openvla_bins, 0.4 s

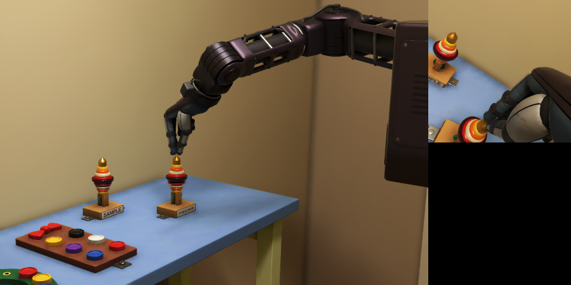R -72 13 1285, -5 98 18, -70 -17 69, 0, tips 13 35 103, 21 42 105, 5 41 105, -8 34 50, -18 34 45. Camera 424, 2 -98 -22

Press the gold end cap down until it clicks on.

129 131 129 128 128 128 11 127 122 129 128 134 128 128 135 129 128 127 132 128 128 129
